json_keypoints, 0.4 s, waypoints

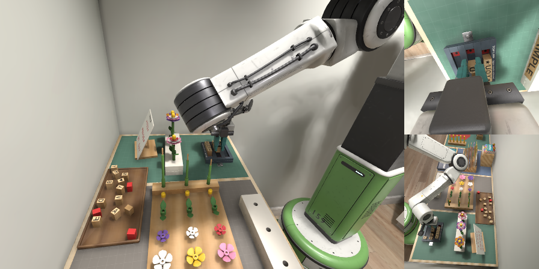R 446 -292 58, 0 1 -100, 98 -21 -1, 19. Base. Camera 798 305 508, -35 -79 -49, -93 36 8
{"arm": {"points": [446.1, -293.1, 178.2, 426.5, -288.3, 58.3, 464.7, -296.4, 58.1]}, "base": [0.0, 0.0, 0.000]}

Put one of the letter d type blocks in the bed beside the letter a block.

{"arm": {"points": [445.3, -292.6, 175.7, 429.4, -289.1, 55.7, 461.8, -295.7, 55.8]}}
